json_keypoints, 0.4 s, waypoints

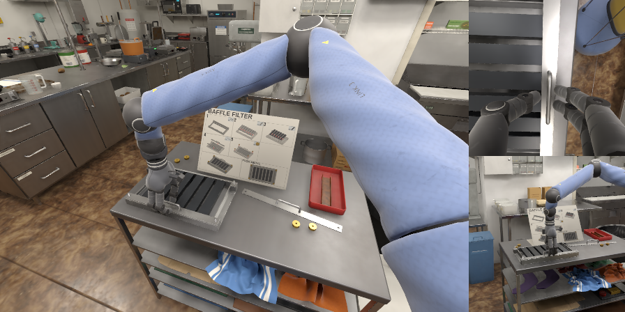R 681 143 59, -1 0 -100, -87 49 1, 23, tips 0 -23 177, 15 22 179, -15 22 179. Head -9 35. Camera 144 -16 634, 80 -12 -58, -15 -99 0
{"arm": {"points": [681.5, 143.4, 179.2, 699.2, 132.6, 59.1, 661.8, 153.7, 59.3], "thumb": [0.0, -23.0, 176.7], "index": [15.2, 22.5, 178.6], "middle": [-15.2, 22.5, 178.5]}, "head": [-0.154, 0.617]}

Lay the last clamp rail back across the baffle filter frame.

{"arm": {"points": [681.4, 140.9, 214.7, 699.0, 130.1, 94.6, 661.6, 151.3, 94.9], "thumb": [0.0, -22.7, 176.7], "index": [15.2, 22.9, 178.5], "middle": [-15.2, 22.4, 178.4]}}
